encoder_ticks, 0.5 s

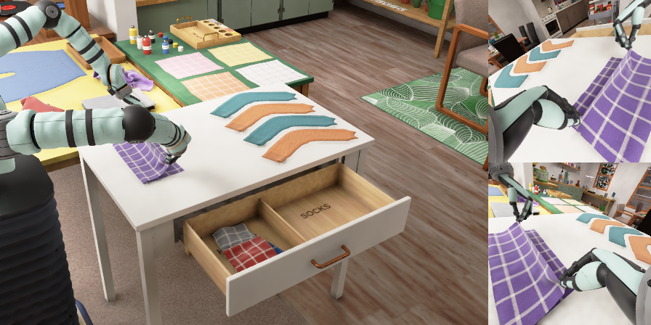R joints 92 47 -112 82 150 -18 -3, 556 -79 906, -29 40 -87, 88 47 -8, 0, tips 12 38 105, 19 41 105, 2 39 106. L joints 110 45 -146 86 31 17 112, 556 175 909, -26 -28 -92, -91 38 15, 0, tips 14 -35 105, 20 -42 105, 4 -41 105. Torso joints 288. Base. Camera -39 -1422 1853, 46 70 -55, 84 -54 2
3090,2585,771,2984,3759,1847,2017,0,12,38,105,19,41,105,2,39,106,3294,2560,392,3027,2396,2247,3326,0,14,-35,105,20,-42,105,4,-41,105,288,0,0,2048

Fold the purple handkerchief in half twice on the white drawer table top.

2968,2504,920,2774,3708,1675,2061,0,14,55,97,16,28,99,4,32,102,3213,2470,382,2835,2293,2363,3422,0,14,-55,97,16,-29,100,4,-37,103,289,0,0,2048
